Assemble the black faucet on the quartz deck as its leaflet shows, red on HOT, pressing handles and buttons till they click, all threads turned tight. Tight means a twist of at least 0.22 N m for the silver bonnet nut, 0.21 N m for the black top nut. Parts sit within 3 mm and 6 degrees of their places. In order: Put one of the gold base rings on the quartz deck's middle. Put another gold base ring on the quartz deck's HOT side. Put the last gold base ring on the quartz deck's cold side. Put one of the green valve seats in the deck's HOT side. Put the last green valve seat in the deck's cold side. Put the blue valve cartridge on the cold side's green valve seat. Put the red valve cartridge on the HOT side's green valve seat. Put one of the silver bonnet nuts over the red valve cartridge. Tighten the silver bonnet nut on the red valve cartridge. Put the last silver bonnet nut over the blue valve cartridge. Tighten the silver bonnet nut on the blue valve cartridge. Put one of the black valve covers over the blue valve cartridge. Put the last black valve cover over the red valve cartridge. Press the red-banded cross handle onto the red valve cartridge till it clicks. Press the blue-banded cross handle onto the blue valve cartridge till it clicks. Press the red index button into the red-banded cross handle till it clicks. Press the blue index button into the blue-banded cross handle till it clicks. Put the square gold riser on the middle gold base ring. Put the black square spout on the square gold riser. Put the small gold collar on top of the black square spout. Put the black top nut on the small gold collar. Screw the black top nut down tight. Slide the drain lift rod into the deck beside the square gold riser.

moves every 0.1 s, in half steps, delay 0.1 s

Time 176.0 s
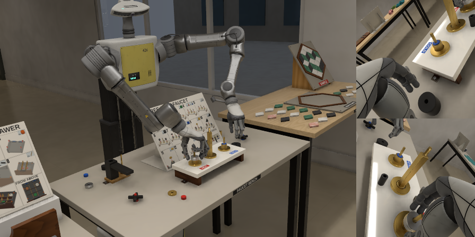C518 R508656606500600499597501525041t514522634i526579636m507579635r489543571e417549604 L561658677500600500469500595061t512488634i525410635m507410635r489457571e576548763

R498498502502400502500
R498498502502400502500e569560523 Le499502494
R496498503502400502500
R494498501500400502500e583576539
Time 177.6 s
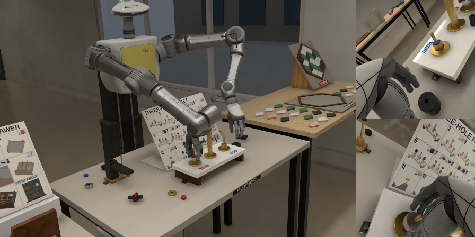C518 R507656606500600500456500590039t514523634i526578636m507579635r489543571e453574623 L562659677500600500469500595061t512488634i525410635m507410635r489457571e576548763

Rt501504500i500494500m500495500
R494498503t500499500i500494500m500495500
Ri500494500
Ri500499500m500495500
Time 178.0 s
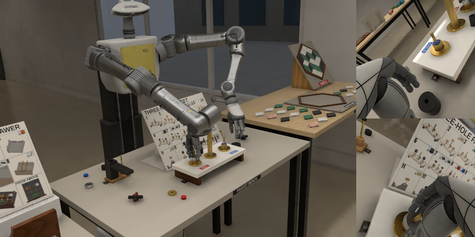C518 R507656606500600500456500590031t514525634i526572636m507572635r489543571e453575623 L562659677500600500469500595061t512488634i525410635m507410635r489457571e576548763

Rt501508499i499495499m500497499
Rt502524494i498487496m499490496r500501497
Rt504536487i497480493m499484493r500500497
R494498503500506500500t503529490i497484494m499487494r500500497
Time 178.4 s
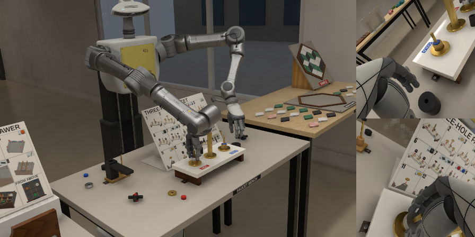C518 R507656606500600500456500590027t515527634i526570636m506571635r489544570e453575623 L562659677500600500469500595061t512488634i525410635m507410635r489457571e576548763

R494498503500540500500t503529490i497483494m500485494r500500497
R496498503500580500500t502529490r500500497
R496498503500598498500t503533489i497481494m500484494r500500497
R496496501500600498500t504537486i496479493m499482493r500501497
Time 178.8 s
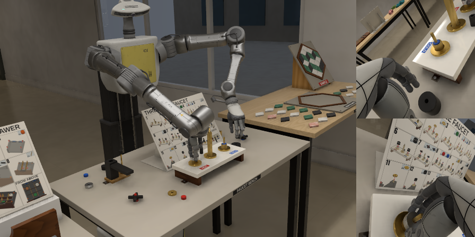C518 R507656606499600499494501600026t515528634i527569635m507570635r489544566e446572618 L562659677499600500469500595061t512488634i525410635m507410635r489457571e576548763

R496496501502600498500t504541483i496478492m499481492r500501497
R498498500501600496500t504541483m499481491r500501497
R498498500499602496500t504540483r500501497
R498498500500602498500t504540483
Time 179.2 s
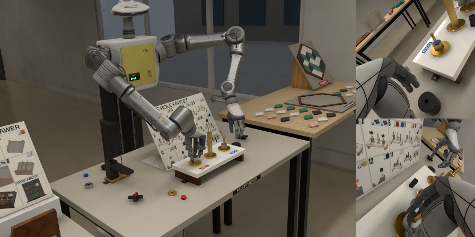C518 R508656606499600499564501577024t515528634i528568636m506570635r489545562e425564606 L561659677500600500469500595061t512488634i525410635m507410635r489457571e576548763

R500498500502602498500t504540483m500481491r500501499
R500498500500600498500t504540483r500501499
R500498500500600498500t504540482
R500496500500600498500t504540482
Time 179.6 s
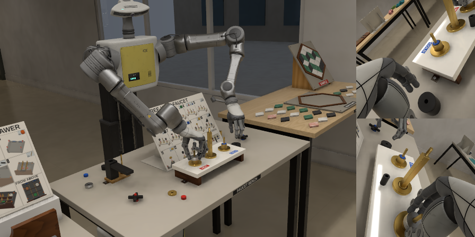C518 R508656606499600501599501511024t515528634i528568636m506570635r489546560e415553603 L561658677500600500469500595061t512488634i525410635m507410635r489457571e576548763

R500496500498600498500t504540483e567440528
R500496498498600498500t504540483e554474522
R497496496496600501500t504541483e536516510
R497496496496600503500t504541483e527548504
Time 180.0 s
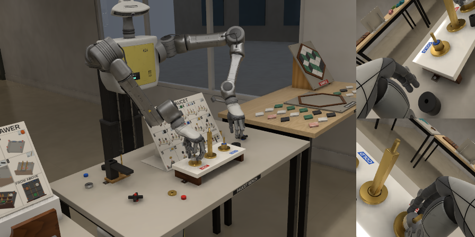C518 R508656606502600501580499440024t515527634i528567635m506569635r489546560e425542607 L562659677500600500469500595061t512488634i525410635m507410635r489457571e576548763

R495496497499600504500t504542482m499482492
R493498497498600502500t504542482
R494496499498600502500t504542483e572520533
R494496499498600502500t504542483
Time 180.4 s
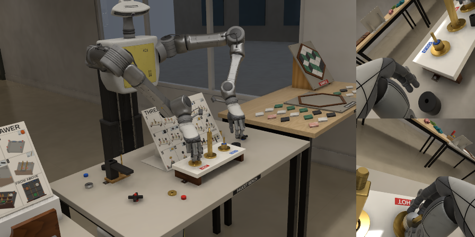C518 R508656606501600501517501401024t515527634i528567635m505569635r489546560e433549610 L562659677500600500469500595061t512488634i525410635m507410635r489457571e576548763

R494498499498600502500t504542483e565530536
R492496499498600502500t504542482
R492496499498600502500t504542482m501483492e557536537
R492498501500592502500t504542482
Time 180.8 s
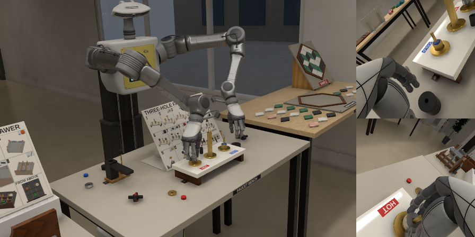C518 R507656606501600500444500417024t515527634i528567635m505568635r489546560e446555616 L562659677500600500469500595061t512488634i525410635m507410635r489457571e576548763

R492498501500556502500t504542482
R494496501500520500500t504542482
Rt504542482i494480491
Rt504542482
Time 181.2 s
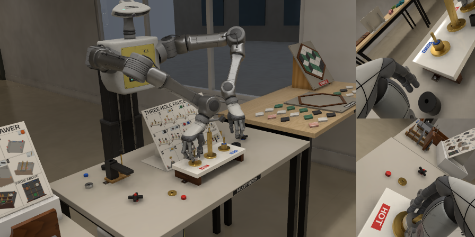C518 R507656606500600500418500442025t515527634i528567635m507569635r489546560e452559620 L562659677499600500469500595061t512488634i525410635m507410635r489457571e576548763

Rt503533489i495484494m499487495
Rt501512498i499494499m500495499
Rt500499500i501500500m501500500
R494498501500498500500i501500500m500501500
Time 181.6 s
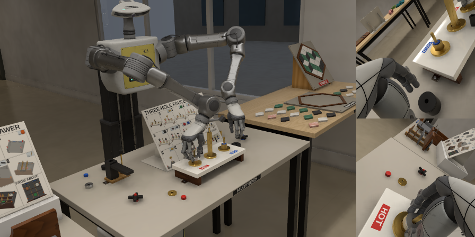C518 R507656606500600500418500442026t514526634i528568636m507569635r489546560e452559620 L562659677499600500469500595061t512488634i525410635m507410635r489457571e576548763

Rt500500499i500501499
Rt500501499m500501499
Rt500499500i500503500m500503500
Rt500497500i500508500m500507500r500499503
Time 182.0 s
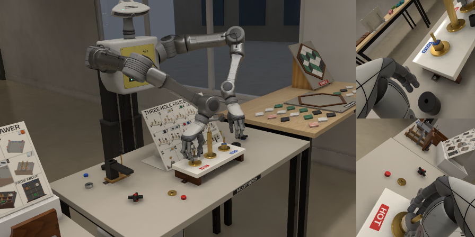C518 R507656606500600500419500442031t514523634i528569635m507570635r489546560e452559620 L562659677500600500469500595061t512488634i525410635m507410635r489457571e576548763

Rt499496500i498512500m500509501r500498506
Rt500498500i498508500m500506500r500497507
Rt500501500i498503500r500498507
Rr500499505
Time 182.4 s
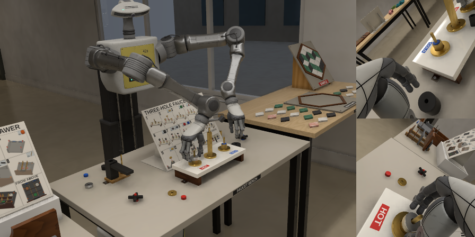C518 R507656606500600500419500441044t514520634i527580635m507579635r489544567e452559620 L562659677500600500469500595061t512488634i525410635m507410635r489457571e576548763

R498498500500494500500t500502500
R498498498500458500500r500500502
R498498498500420500500e472474478
R498498500500404498500
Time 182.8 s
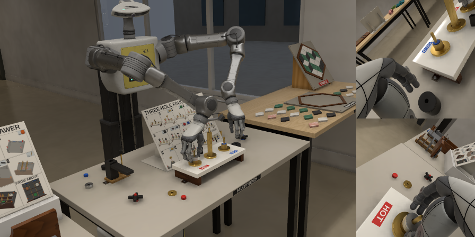C518 R507656605499600500433500425041t514522634i526580635m507579635r489543571e451558619 L562659677499600500469500595061t512488634i525410635m507410635r489457571e576548763

R498498500500400498500e450466470
R498500500502400500500
R498498502502398500500e436478466
R498496502502398498500
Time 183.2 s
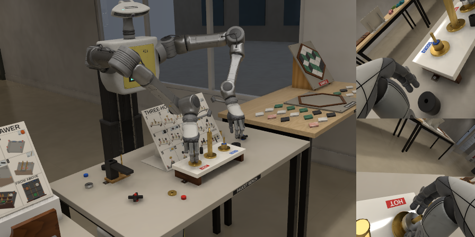C518 R508656605499600500502500400041t514522634i526580635m507579635r489543571e441551613 L562659677500600500469500595061t512488634i525410635m507410635r489457571e576548763

R498498502502400498500e430488469
R496500503502400498500
R498498502502398498500e433496476
R496498503502398498500
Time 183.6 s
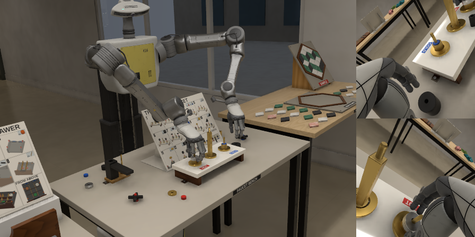C518 R508656606499600499570500429041t514522634i526580635m507579635r489543571e426548607 L562659677500600500469500595061t512488634i525410635m507410635r489457571e576548763

R496498503504400497500
R496498501504400499500
R496498501502400500500
R496498503502400498500
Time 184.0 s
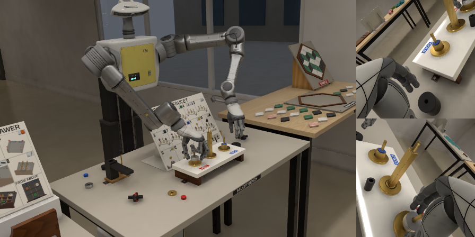C518 R508656606499600499600501496041t514522634i526580635m507579635r489543571e417548604 L561658677500600500469500595061t512488634i525410635m507410635r489457571e576548763

R498498502504398499500
R498496502502400502500e551540512
R496498503502400502500
R496498503502400502500
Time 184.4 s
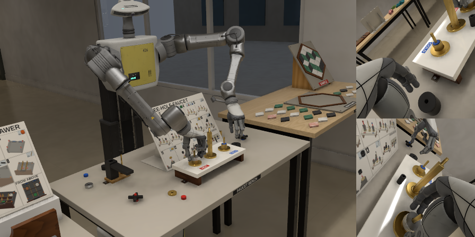C518 R508656606500600499575501566041t514522634i526580635m507579635r489543571e422553605 L562658677500600500469500595061t512488634i525410635m507410635r489457571e576548763

R498498502502400502500e581568539
R498496502500400502500
R494500503500400502500e595576560
R497496505500398502500
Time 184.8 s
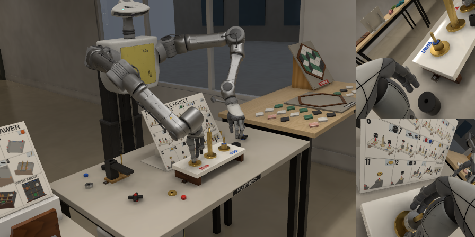C518 R507656606501600500509500600041t514522634i526580635m507579635r489543571e438565612 L561659677500600500469500595061t512488634i525410635m507410635r489457571e576548763

R495498505499406504500
R497494507499442504500
hold
hold
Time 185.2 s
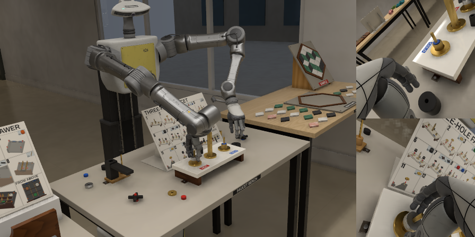C518 R508656606500600500457500590041t514522634i526580635m507579635r489543571e453574623 L562659677499600500469500595061t512488634i525410635m507410635r489457571e576548763

R492498501
R494498503500500500500
hold
Rt500502500i500498500m499499500
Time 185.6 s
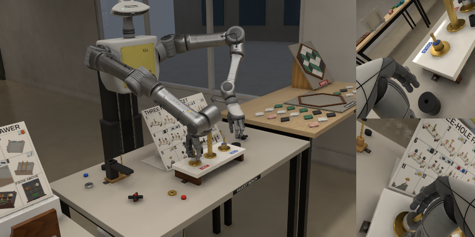C518 R507656606500600500456500590041t514522634i526580635m507579635r489543571e454575624 L561659677500600500469500595061t512488634i525410635m507410635r489457571e576548763

R492498503t501505500i500495500m499495500
R492498501
Rt501504500i500495500m500496500
Rt500499500i500495500m500496500
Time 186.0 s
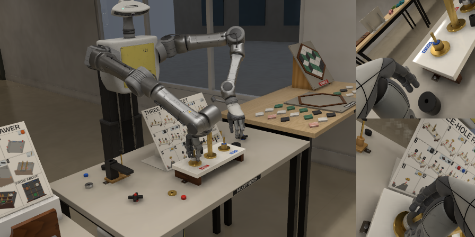C518 R507656606500600500456500590033t514526634i526575635m506575635r489543571e454575624 L562659677500600500469500595061t512488634i525410635m507410635r489457571e576548763

Ri500495500m500496500
Ri500495500m501500500
Rt501508499i499497499m500497499
Rt502524494i498490497m500490496r500501498
Rt504536487i497483494m499484493r500500497
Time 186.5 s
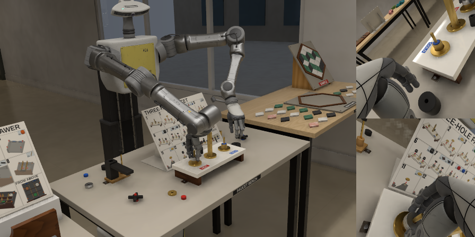C518 R507656606500600500456500590029t515526634i526571636m507572635r489543571e454575624 L562659677500600500469500595061t512488634i525410635m507410635r489457571e576548763

R494496503500506500500t503535487i497482494m499483493r500500497
R495498505500542500500t503534487i497481493m499482493r500500497
R495498505500580498500t503534487r500500497
R496498503500598498500t503533488i498482494m500483494r500500497
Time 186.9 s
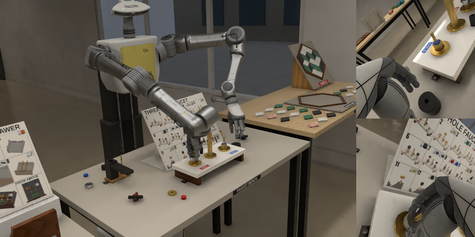C518 R507656606499600500477500597026t515528634i525570635m506571635r489544567e451574621 L562659677499600500469500595061t512488634i525410635m507410635r489457571e576548763

R498496502500604498500t503535487m500483493r500500497
R498496500500604498500t504538484i497481493m499481492r500501497
R498498500502604498500t504540483i496481493m498480491r500501497
R498498500501604496500t504540483r500501497
